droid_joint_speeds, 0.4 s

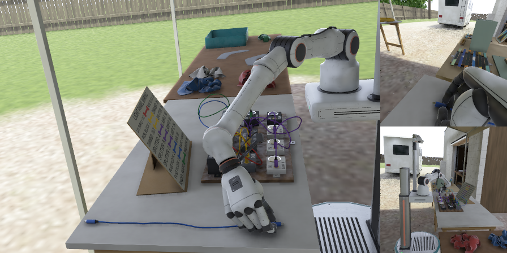R joints -53 76 47 38 67 -80, 340 702 -2, -50 -3 -87, -6 100 0, 1, tips 25 51 154, 25 84 156, 9 62 95, -14 58 84, -30 58 76. Torso joints 586. Base. Camera 337 1661 687, 20 -91 -36, -98 -17 -11

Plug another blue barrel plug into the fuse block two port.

[0.00, -0.01, 0.01, 0.00, 0.00, 0.01, 1.00, -0.002, 0.008, 0.002, 0.000, -0.007, 0.003, 0.000, -0.001, 0.022, 0.001, -0.004, 0.020, 0.001, -0.003, 0.017, 0.000, 0.000, 0.000, 0.000]
